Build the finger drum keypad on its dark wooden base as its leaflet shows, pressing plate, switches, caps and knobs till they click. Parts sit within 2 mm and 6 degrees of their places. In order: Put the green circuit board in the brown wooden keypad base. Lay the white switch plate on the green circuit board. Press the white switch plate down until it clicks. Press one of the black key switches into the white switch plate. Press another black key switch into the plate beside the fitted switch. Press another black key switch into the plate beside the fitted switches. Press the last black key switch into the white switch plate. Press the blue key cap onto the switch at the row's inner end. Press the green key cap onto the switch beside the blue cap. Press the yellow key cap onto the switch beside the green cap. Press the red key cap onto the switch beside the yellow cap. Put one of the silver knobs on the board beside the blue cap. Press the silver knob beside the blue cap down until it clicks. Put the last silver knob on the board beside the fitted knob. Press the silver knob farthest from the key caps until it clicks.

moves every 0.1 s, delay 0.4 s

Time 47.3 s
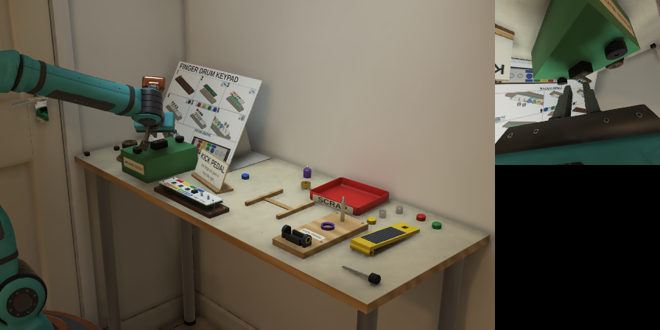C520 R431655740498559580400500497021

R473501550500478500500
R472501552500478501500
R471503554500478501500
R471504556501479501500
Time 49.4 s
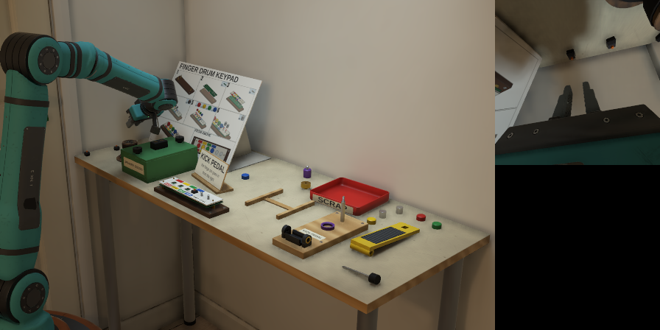C520 R400667803445559559427500431022

R500514499
R500508499
hold
hold
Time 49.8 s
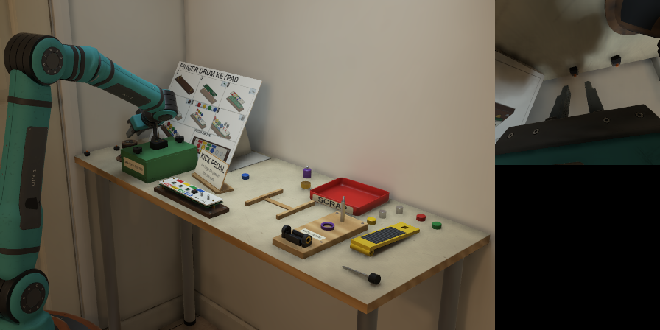C520 R400678802445559559427500432028

hold
R500498499500500500472
hold
hold
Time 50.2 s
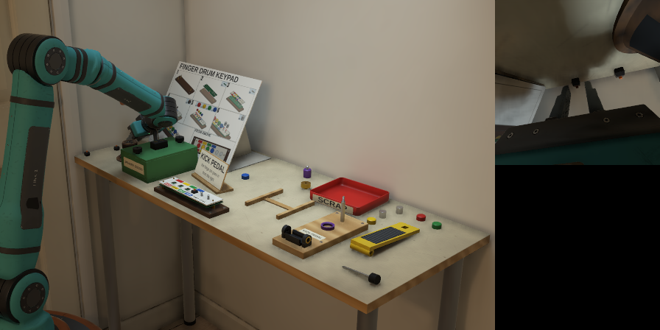C520 R400681802445559559427500432028

hold
hold
hold
R500492499
R500484499
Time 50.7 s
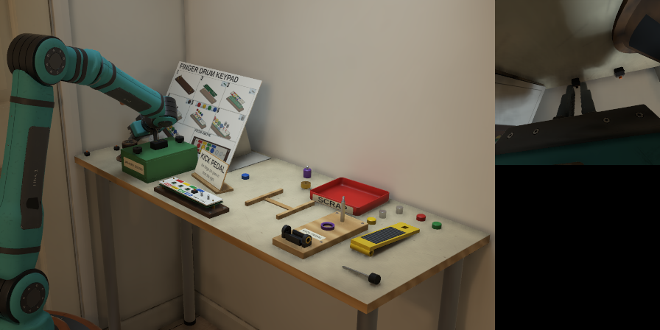C520 R400681802445559559427500432012

R501472497500503500500
R502462495500507500500
R505452490501513500500
R507448484501518500500
R511451477501521500500
R513457472500522500500
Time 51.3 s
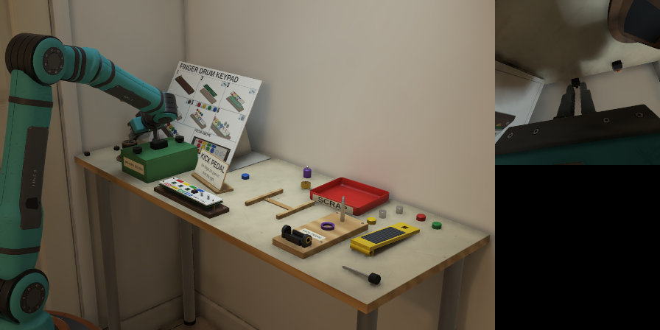C520 R400675802446559560426500433012

R515467469500522500500
R516473467500523500500
R517480465500523499500
R517484465500522499500
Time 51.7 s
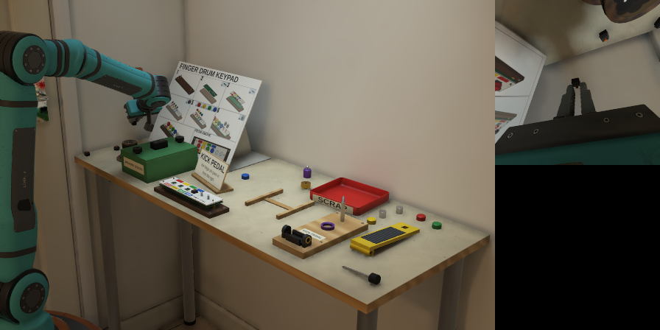C520 R403658796460559570413500451012

R517488465500522499500
R517491464500522500500
R517493464500523500500
R517495464500522500500
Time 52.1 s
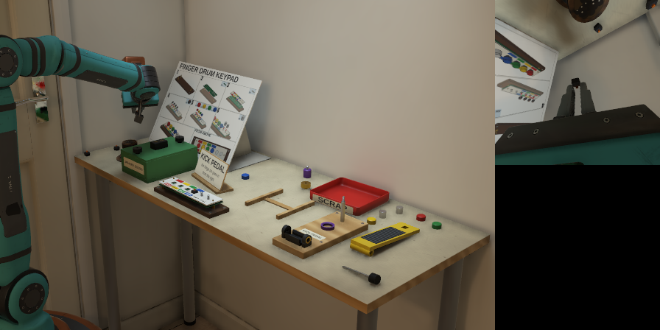C520 R409649785481559578403500477012

R517496464499522499500
R517496464499522499500
R517498463499523499500
R518499462500523499500
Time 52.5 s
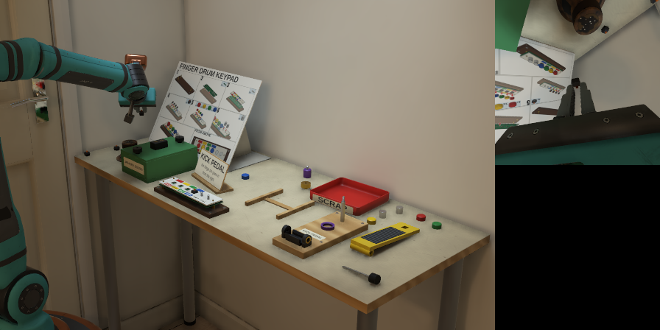C520 R415646772503559581400499504012

R518500461500522499500
R519500460500521500500
R519502458499521500500
R521503456499522500500
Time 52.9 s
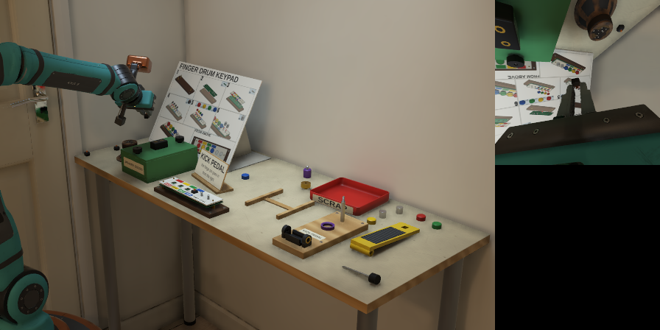C520 R421645761522559578404500527012

R523505450499522499500
R526505445499521499500
R527506441499517499500
R528507440499512500500
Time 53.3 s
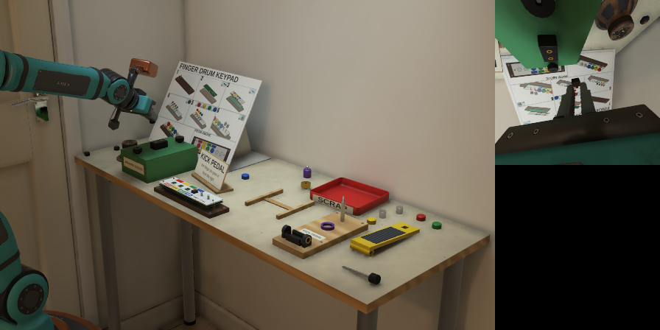C520 R427645747541559570414499551012

R527509442
R526509444
R524510447
R524511447
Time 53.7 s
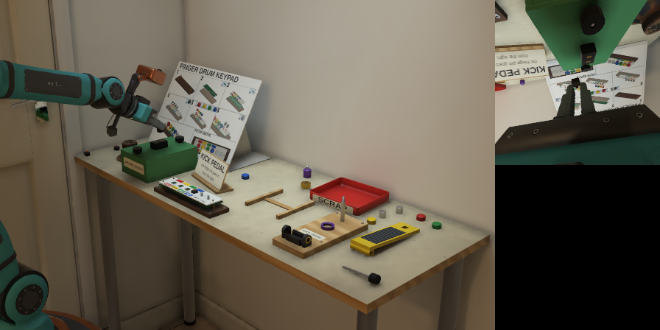C520 R436647729557559557429500571012

R524514447
R525517446
R524520449
R522524453
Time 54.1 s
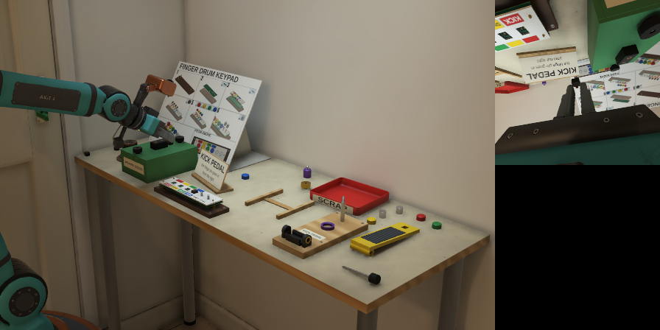C520 R446651707560559554433499574012

R517527464
R512527476
R506522487
R502514494
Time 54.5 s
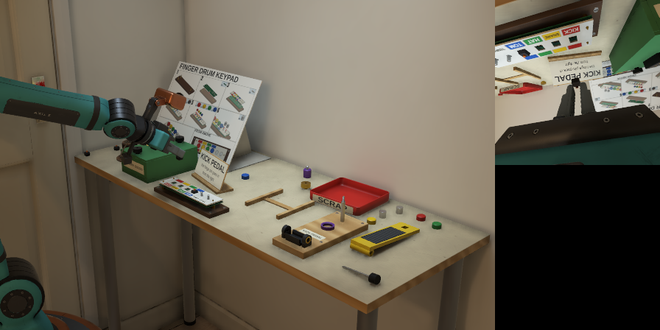C520 R454657689560559554433500574012

R500507498
hold
hold
hold
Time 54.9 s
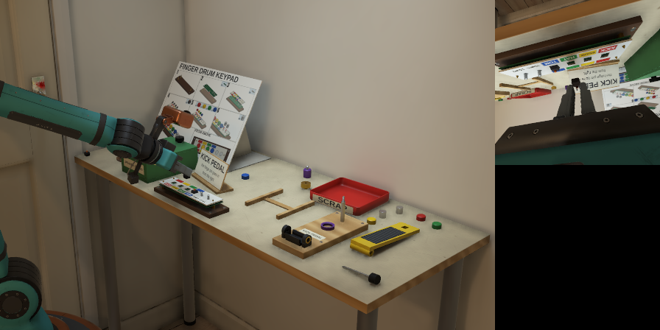C520 R458665681560559554433500574012

R499504499
R499509499501500499500
R499512499
R499510500
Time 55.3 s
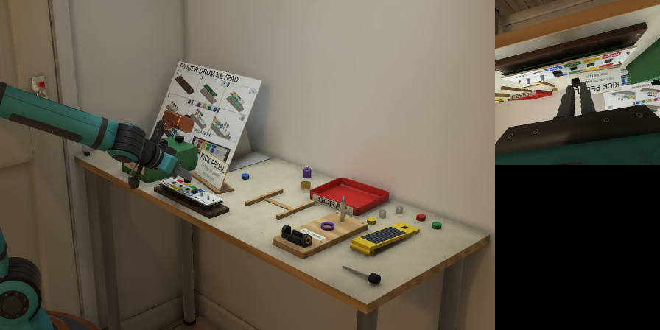C520 R458668680560560554433500574012

R499507500
R499506500
R499505499
R499505499
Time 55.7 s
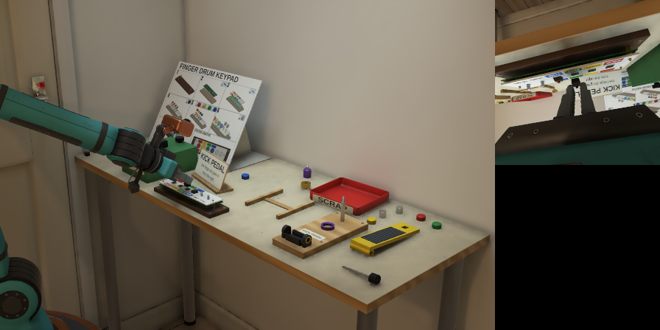C520 R458671680560559554433500574012

hold
hold
hold
R500502500
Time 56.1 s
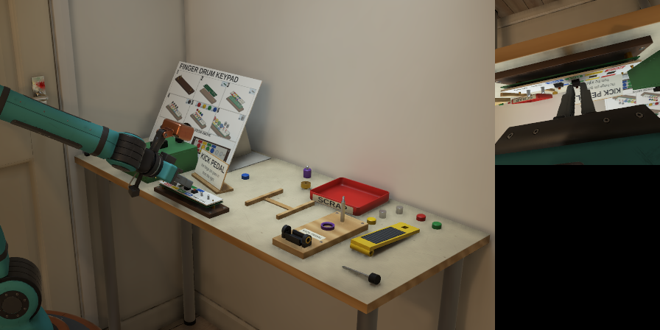C520 R458674681560559554433500574012

R501505500
R501508500
R501510501
R501510501
hold
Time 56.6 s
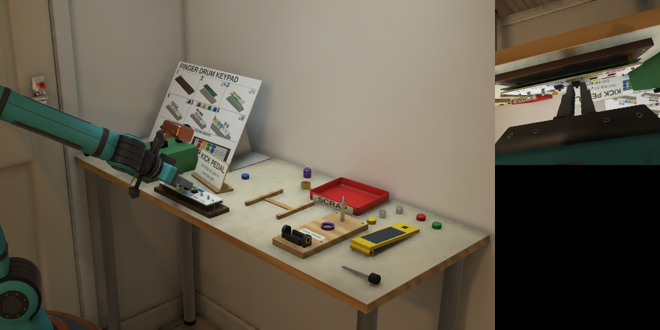C520 R458674681561558554433500574012

R501507501
R500504500
R500500500
R499497499
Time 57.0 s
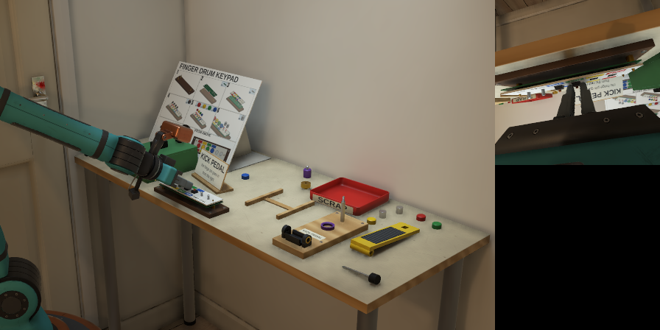C520 R458674680561557555433500574012

hold
hold
hold
R499497499501500500510
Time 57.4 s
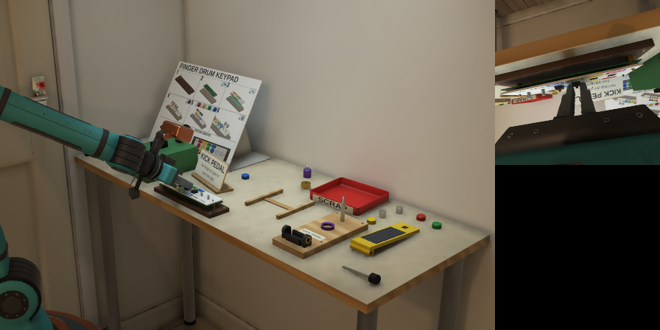C520 R458674681561558554433500574012

hold
hold
hold
hold
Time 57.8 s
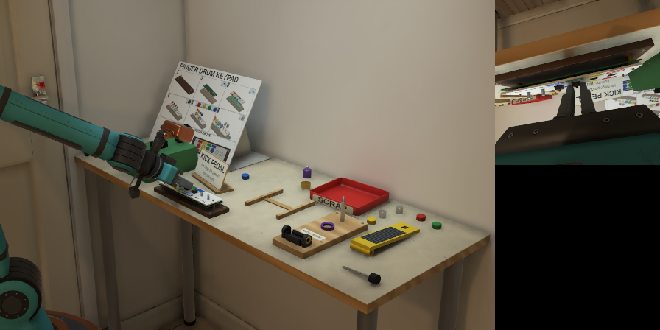C520 R458674681560559554433500574012

hold
R499492500
R498484503
R493475510
R487470518500499500500
R479470531500498500500
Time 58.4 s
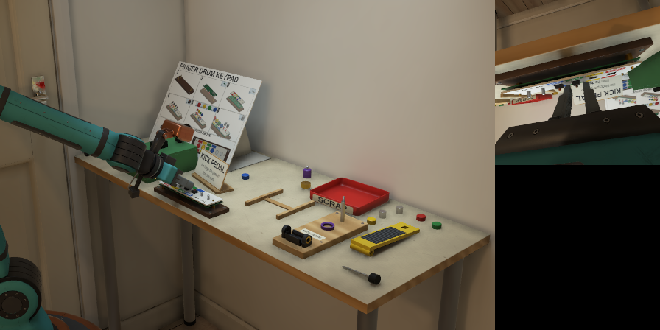C520 R458673680560559554433499574022

R472471543500497500500
R467477551500496500500
R465482554500495500500
R464487556500495500500
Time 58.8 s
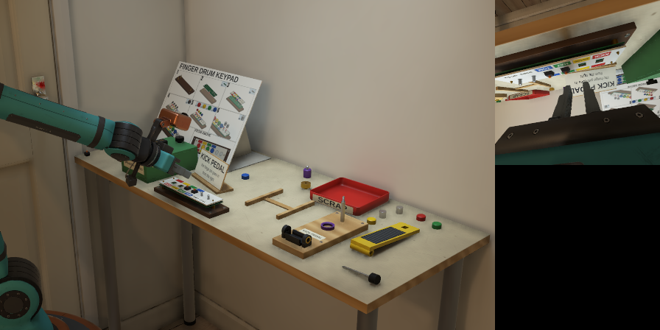C520 R454664686560559555433500574022

R463490557500495500500
R463492558500494500500
R462494558501494500500
R462497558501494501500
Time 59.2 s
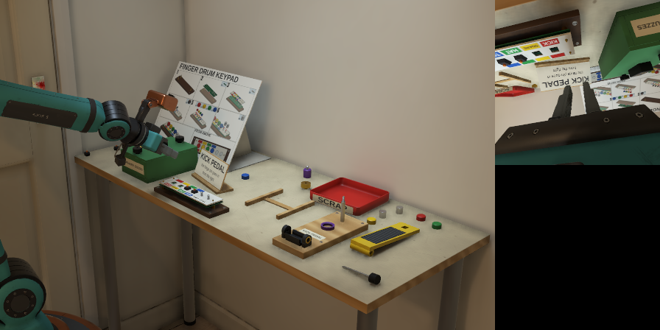C520 R443657705557559557429500571022

R462498558500494501500
R462498558500493501500
R462500558500493500500
R461501558500494500500
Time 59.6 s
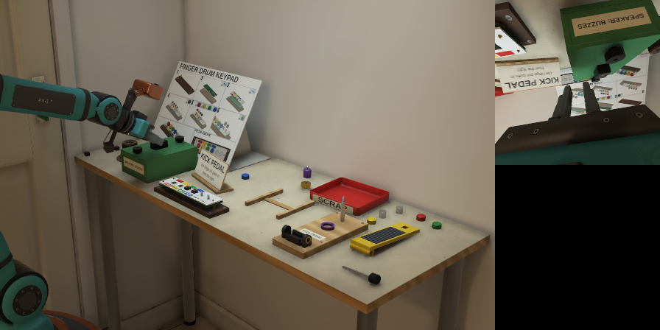C520 R432655723554559560426501567022

R462503558500494501500
R462504558500495501500
R463505557500495501500
R462507557500495500500
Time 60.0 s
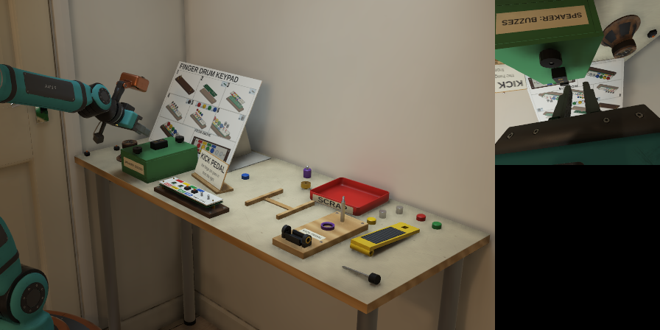C520 R417655746549559564420501561022

R463509556
R465512553501496500500
R469515547
R475518537
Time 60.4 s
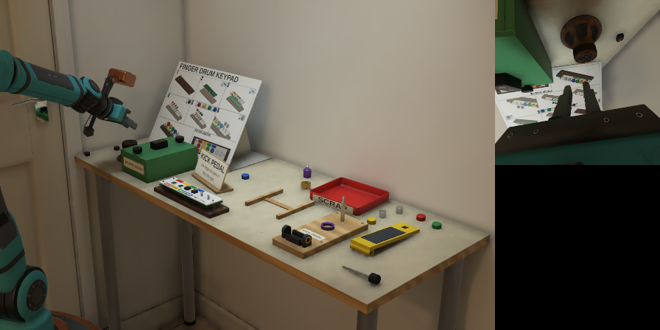C520 R404656767545560566417501556022

R482519527
R490516515
R495511507
R499506501
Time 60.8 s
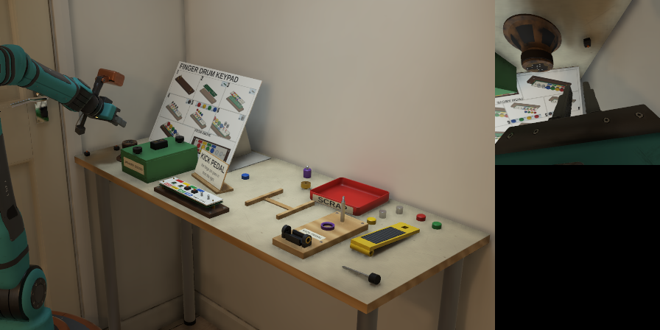C520 R393662784543560568415500553022

hold
hold
hold
hold
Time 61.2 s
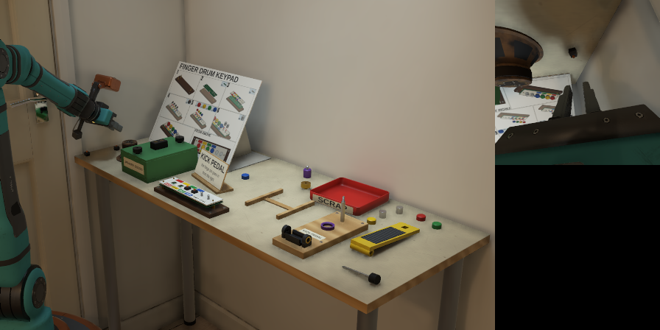C520 R390667789543560568415500553022

hold
hold
R501498498
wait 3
R500512499500500500508
R499525499
